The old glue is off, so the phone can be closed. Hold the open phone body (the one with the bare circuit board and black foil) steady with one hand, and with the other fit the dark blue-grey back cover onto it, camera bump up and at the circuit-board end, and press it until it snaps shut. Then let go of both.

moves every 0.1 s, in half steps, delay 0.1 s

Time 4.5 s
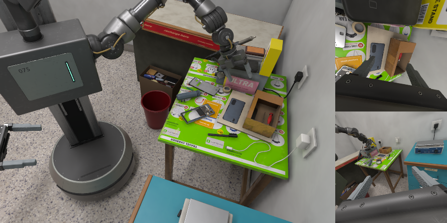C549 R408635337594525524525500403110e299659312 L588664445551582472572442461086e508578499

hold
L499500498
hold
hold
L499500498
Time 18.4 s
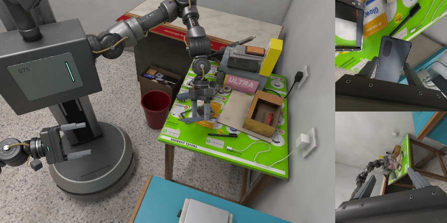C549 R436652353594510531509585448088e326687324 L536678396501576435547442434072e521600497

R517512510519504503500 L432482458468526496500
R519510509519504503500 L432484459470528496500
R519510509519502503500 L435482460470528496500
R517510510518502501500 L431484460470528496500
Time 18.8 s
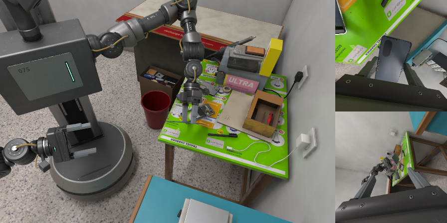C549 R440654355595507530506591459088e329691328 L523675387490560421533427440072e522605499

R517510510518502501500 L431484462470526496500
R517510510519502503500 L431484462470526496500
R517512510519502503500 L431482462470526496500
R517510510519502503500 L431482462470528496500
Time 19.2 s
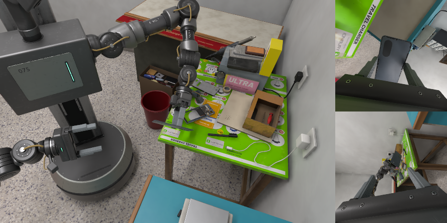C549 R444656357595505530505595470088e332694332 L509671379477544413520415451072e524612497

R517510510518502501500 L430482463470528496500
R517510508518502501500 L430482465470528496500
R517512508517502504500 L430482465471526497500
R517510508517502504500 L430482463471526497500
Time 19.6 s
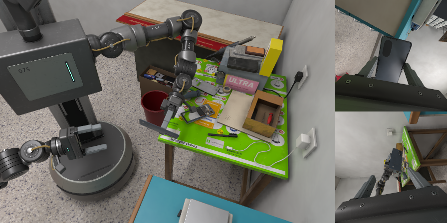C549 R447658359595503530503598481088e334698336 L497668373463529412511407465072e528624492

R519510509518502501500 L427480462470526496500
R523510512518502501500 L427480462470526496500
R529508512514502503500 L433480466472526497500
R534504514510502502500 L442482471477522497500
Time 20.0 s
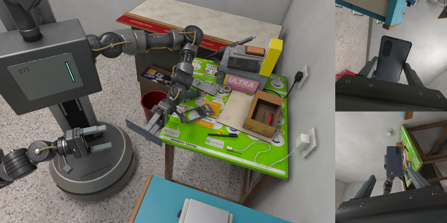C549 R451660361596501528501600494088e337701340 L482664364446511416503401486072e530639483

R540504513507502501500 L458486479481516497500
R543502514504502500496 L468490486486510497500
R540500511 L483496492493506499500
R534500509500500500494
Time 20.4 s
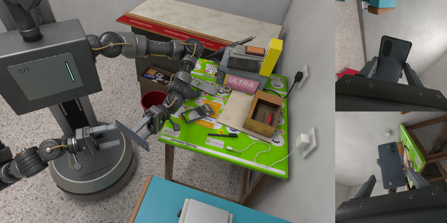C549 R459661364596500527500600500088e344702344 L472661360437501423500400499072e530649476

R523500508
R513500505
R505498502
hold
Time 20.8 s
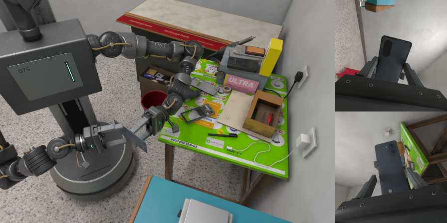C549 R464661365596500527500600500082e349702345 L472661359436500423500400500072e530650475

R502500499
hold
hold
hold
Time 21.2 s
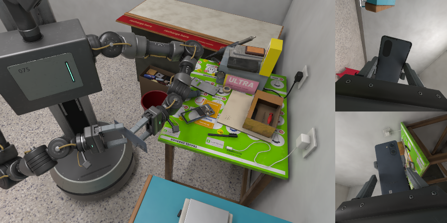C549 R464661365596500527500600500082e349701345 L472661359436500423500400500072e530650475

R498500501500500500497
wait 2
R500500500500500500497
hold
R500500500500500500497
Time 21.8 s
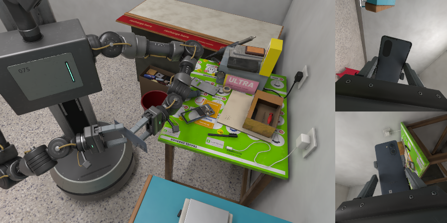C549 R464661365596500527500600500077e349701345 L472661359436500423500400500072e530650475

hold
R500500500500500500497
hold
R500498500500500500497
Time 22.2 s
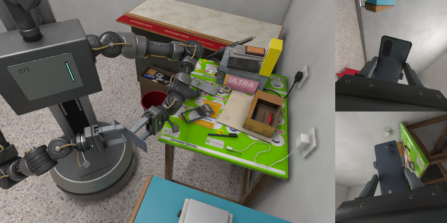C549 R464661365596500527500600500072e349701345 L472661359436500423500400500072e530650475

hold
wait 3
L498500501500500500516
hold
hold
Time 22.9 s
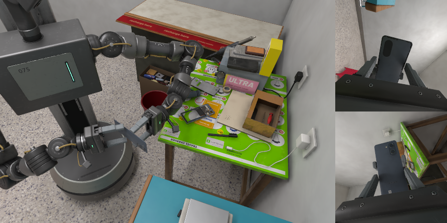C549 R464661365596500527500600500072e349701345 L471661359436500423500400500085e530650475

hold
L503500503
L508500508
L515500515502498499500
L524502525504498498500
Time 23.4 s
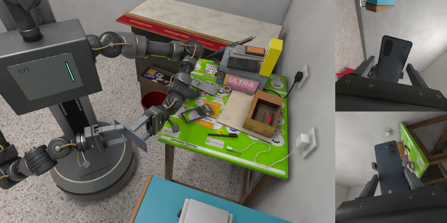C549 R464661365596500527500600500072e349701345 L472661360436500423500400500088e530649476

L537506536510494498500
R499498498497498499500 L549512544516492497500
R501496493497492497500 L558518549523486497500
R503492488495486498500 L560522548529484496500
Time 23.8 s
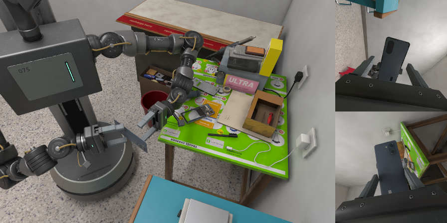C549 R464661365596500528500600500072e349701345 L479663366439506421499400494088e530640483

R508488483490480498500 L561522546533482497500
R513484479485472496500 L560522544535482496500
R515484474481468495500 L558520543535480496503
R514484472479466496500 L555518542535480496500
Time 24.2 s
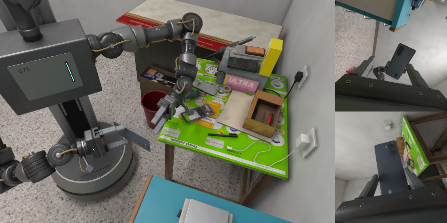C549 R465659363593500537502600495072e351694337 L489666374447521418498403476088e528623492

R513486475479468496500 L554518540535480496500
R513488475476468495500 L552516539535480496500
R514490477474470496500 L549516538535480496500e482456519
R514492477472470497500 L547516539537480495500
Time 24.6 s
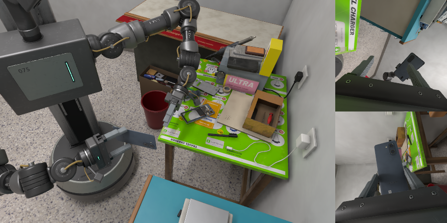C549 R469657357581505559509598480072e357680326 L501670384460545420501413451091e524610497

R513494479471472497500 L547514539535482496500
R511496480468474496500 L547514539535482496500
R510498483468476496500 L546514537535480496500
R509500485466478497500 L547516539537480495500
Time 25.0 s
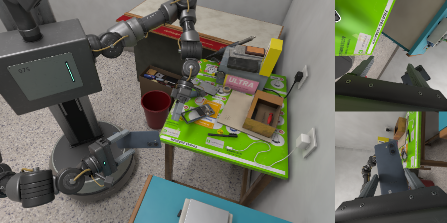C549 R471655353570514570516593466072e365660319 L510673390470562427506425434091e521603499

R507500486466480497500 L546516541535480496500
R506500489464480498500 L547516543535480496500
R503502492464482498500 L549514542535482496500
R499502494463484496500 L549516544535482496500
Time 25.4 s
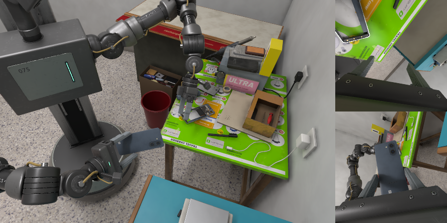C549 R473655350558531575525581447072e373641317 L520677399483580443516445418091e520597497

R495504498463484496500 L553518547535480496500
R491502499462484499500 L554518549537480495500
R488502503462486499500 L556518550535480496500e504464455
R483502507462488497500 L559522555535480496500
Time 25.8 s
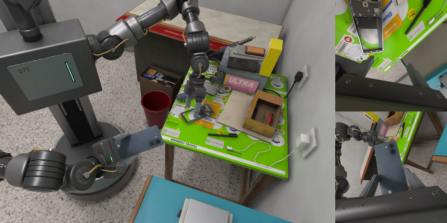C549 R472656349550549572534565432072e376628318 L530680408491592462526465410091e521592491

R477502512462490497500 L562524558535482496500
R471498514462490497500 L565526561535482496500
R465496519462490497500e479478487 L565532559533482495500
R458494524461492495500e472476486 L557538552526486495500
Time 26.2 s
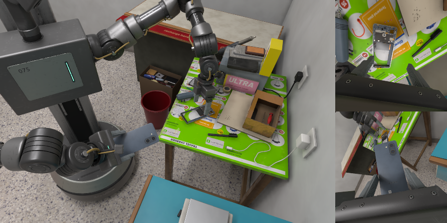C549 R469656351547563562540547422072e374621317 L541684418497598481536484408091e522587481

R450492530460494493500e462466482 L543540540520490496500
R441488536460496493500e460460482 L529538527513492499500
R439486539465496493500e463462485 L515532515508496499500
R439486539469498494500e472470490 L507524506
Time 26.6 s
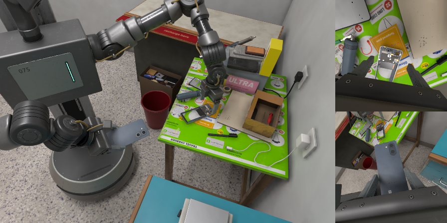C549 R459655357547577542546520413072e368615314 L552692428500600499544499410091e525588474

R448488531475498493500e475470493 L501516502
R460490524482498495500e481470497
R476494515490498498500e489476500
Re496486502
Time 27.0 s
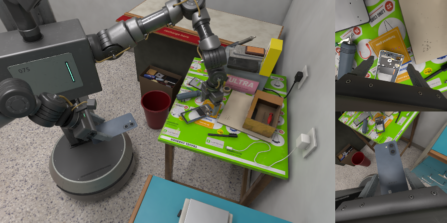C549 R449652363551581529547502412072e363609313 L553696429500600501545501411091e527590472

hold
hold
hold
L500504500500500500497
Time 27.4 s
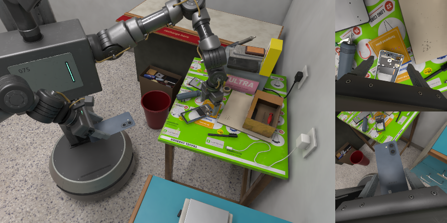C549 R447652364550582527547500412072e362607313 L553696429500600501545501411091e526590472

L501512502
L501520502498502501500
L501522502497504499497
L501520502
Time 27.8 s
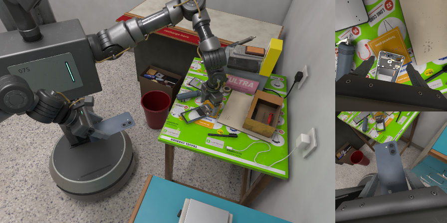C549 R447652364550582528547500412072e362607313 L553698429500600500545500410088e527592472

L501516502500502500497
L500510500
hold
hold
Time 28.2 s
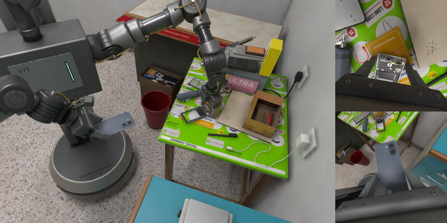C549 R447652364550582528547501412072e362607313 L553701429500600500543500410082e528594472

R498498501 L498500501500500500497
hold
L500500500500500500497
hold
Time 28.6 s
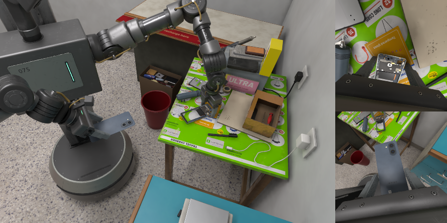C549 R447652364550582528547501412072e362607313 L553702429500600500543500410079e528594472

L500498500500500500497
hold
L500498500500500500497
hold
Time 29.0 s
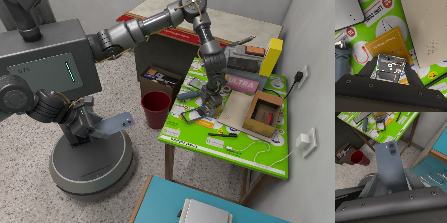C549 R447652364550582528547501412072e362607313 L553701429500600500543500410073e528594472

L500500500
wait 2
L498496501
L498490501
L497478497502500499500
L493466490504500498500
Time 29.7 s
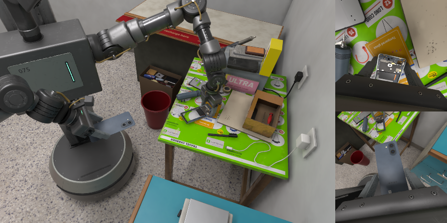C549 R447652364550582528547501412072e362607313 L553701429500600500543500410073e528593472

L485456476509500501500
L478450464515500500500
L467448444522502501500
L459450430529502501500
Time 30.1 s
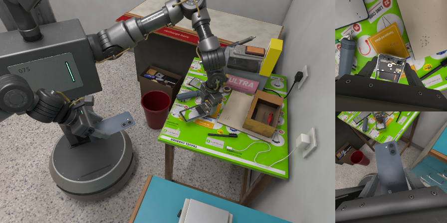C549 R447652364550582528547500412072e362607313 L551693425500600505543505410073e526587466

L454452418531502502500
L451454412531502502500e469476352
L451454410529502503500e472498368
L448456414525502502500e465500382
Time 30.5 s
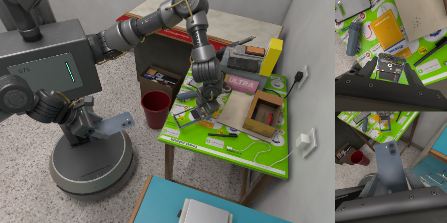C549 R447652364550582528547501412072e362607313 L542684410500597525542523412073e521578439

L439460419
L430460428503500501500
R501500502 L417462444491498499500
R504502505 L407466462480496500500e503480538
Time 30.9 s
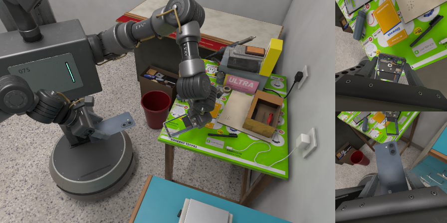C549 R447652364550582528547501412072e362607313 L531676394499593536541533415073e514577420

R513506510 L401470482470494500500e526492580
R523510514 L397470494463494501500e530496596
R535516520 L399472502465494500500
R540520522498502501500 L400476501467494499500
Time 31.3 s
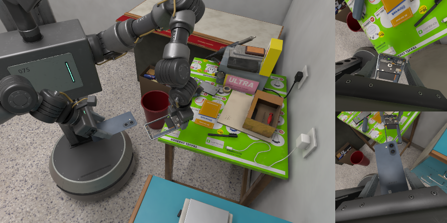C549 R450653366550582528548501412072e365608314 L512669389500598520544518412073e516573431

R543522523 L411480497474496500500
R540520522 L425484493481496502500
R534516518 L446490491490498502500
R523512512 L463494490
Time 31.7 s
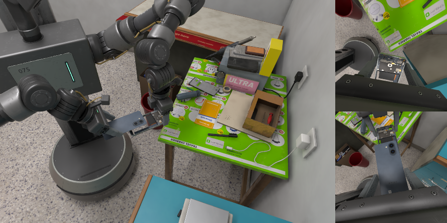C549 R458657370550582527547500412072e373609318 L494665388500600502546501411073e516571440

R514506507 L481496491498500501500
R509504505 L491498495
hold
L500500500
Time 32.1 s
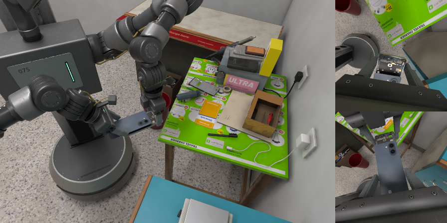C549 R461659372550582527547500412072e376610320 L489664387500600500547500412073e515569438

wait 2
R500500500
hold
R503502501
R505502502
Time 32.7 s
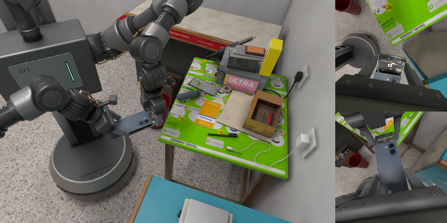C549 R462659372550582527547500412072e376610320 L489664387500600500547500412073e515569438

R511504504498500501500
R514504507497502503500
R517504510
R521504513
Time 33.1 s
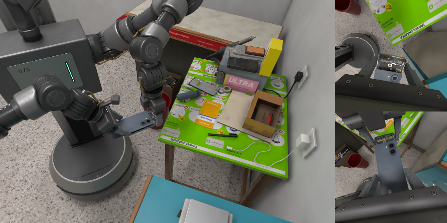C549 R463660373550583526546500411072e379610322 L489664387500600500547500412073e515569438

R524504511
R525502513
R525500513
R523500512
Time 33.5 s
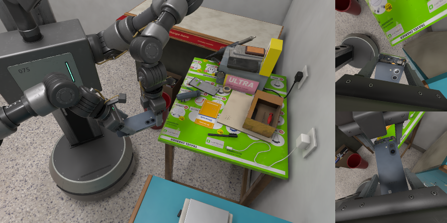C549 R468661375549583525546500411072e383609325 L489664387500600500547500412073e515569438

R517500510
R511502506501500497500
hold
R503502501
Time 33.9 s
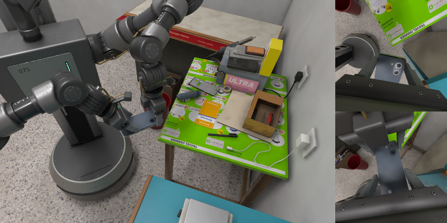C549 R472661377549583525546500411072e386609328 L490664387500600500547500412073e515569438

hold
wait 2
R498500501500500500508
hold
hold
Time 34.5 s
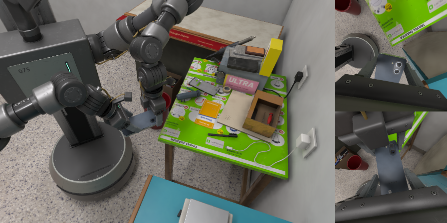C549 R472661377550583526546500411072e386610328 L489664387500600500547500412073e515569438

R500500500
hold
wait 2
R498496501
R497490499502500499497
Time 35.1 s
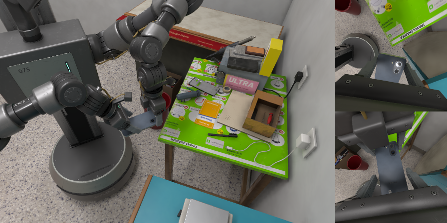C549 R472661377550583526546500411080e386610328 L489664387500600500547500412073e515569438

R495486498504500500500
R495484498509502501500 L498498501500504500500
R493484499515504504497 L498498501500508500500
R494486501524506505500 L500500500500514500500
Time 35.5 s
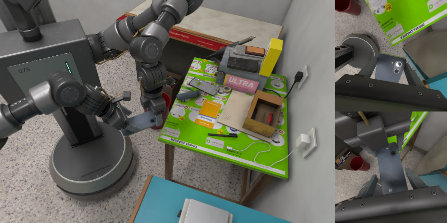C549 R471659377550582529545503411074e385609327 L489664387500600500545500411073e515569438

R494490502531508506497 L500500500500518500500
R498494505536510508500 L499500498500524500500
R499496507539510509497 L499498498500528500500
R501496506538508508500 L500498500500530500500e504504498
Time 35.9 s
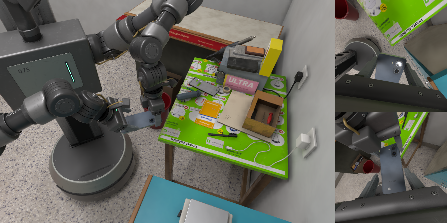C549 R470657378548577543540525412068e382614324 L489664387500600500533500406073e515569438

R499498507538508508497 L500500500500532500500
R499498507537510510500 L500500500500532500500
R499500507537510510497 L500500500500530500500
R501500506539510509500 L500498500500530500500
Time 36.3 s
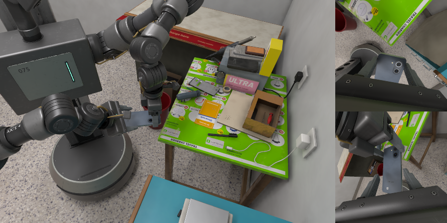C549 R470656379546568557533546418065e381623321 L489665386500600500515500401073e515570438

R501500506538510508497 L500500500500532500500
R499502507538508508500 L500500500500532500500
R499502509538508508497 L498500501500532500500
R499504509539508509500 L498498501500532500500
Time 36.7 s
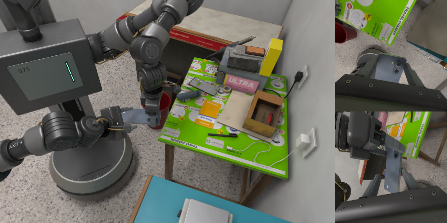C549 R470657380547553571524570433056e378634320 L490665387500600500491500400073e515569438

R499506509539510509497 L500498500500530500500
R499508509539510509500 L500498500500530500500
R499508509538510508497 L500500500500530500500
R499510509536508508500 L500500500500532500500e504506500
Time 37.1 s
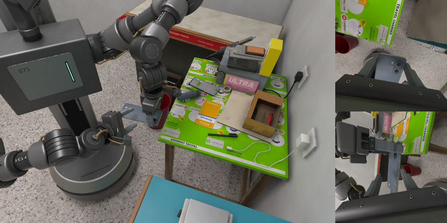C549 R470658382549538579516585450053e376647321 L490664387500600500472500404073e515569438

R500510511536508508497 L500500500500530500500
R500512511539508509500 L500498500500528500500
R500512511539508509497 L500500500500524500500
R501514513536508508500 L498498501500518500500
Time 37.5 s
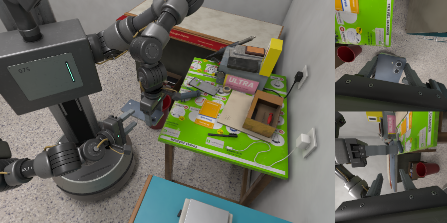C549 R470660384552518584507597475044e373661324 L490664387500600500451500413073e515570438

R505514517534508507497 L498500501500512500500
R514510529527506506500 L500500500500508500500
R524508540519504505497
R532504549512504503500
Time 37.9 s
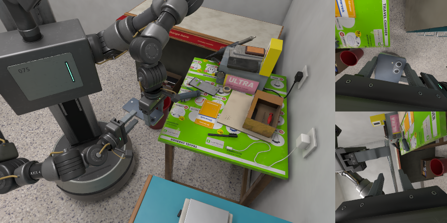C549 R472662388555503583501600496038e371673330 L490665386500600500444500417073e515570438

R538504558505502502497
R537500556
R532500549500500500497
R523500534
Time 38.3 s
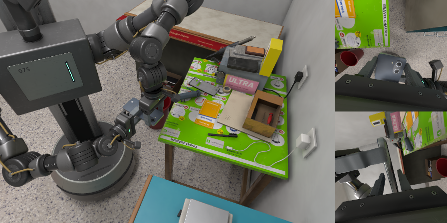C549 R479663399556500583500600499032e378676338 L490665387500600500444500417073e515570438

R514500522500500500496
R507500510
hold
hold
